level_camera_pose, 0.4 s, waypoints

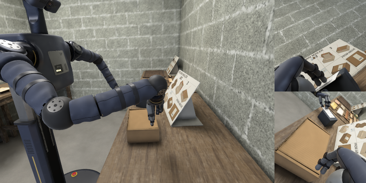R 52 332 594, 0 100 0, 5 0 100, 30, tips 15 24 125, 24 70 125, 6 69 126, -10 40 66, -22 39 59. L -25 396 1141, 73 53 -43, -46 85 27, 12, tips 15 -33 124, 24 -59 126, 6 -61 126, -10 -40 66, -21 -39 60. Base. Camera 475, -1 31 95, 100 4 0
R513583399500600500505500600030t500500500i500500500m500500500r500500500l500500500 L494599535573553457454585527012t500500500i500500500m500500500r500500500l500500500 B500500500

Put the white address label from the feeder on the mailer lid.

Rl501500499 L494599535573553457454585527000t500492500i500508499m500510500r500500499l501500500
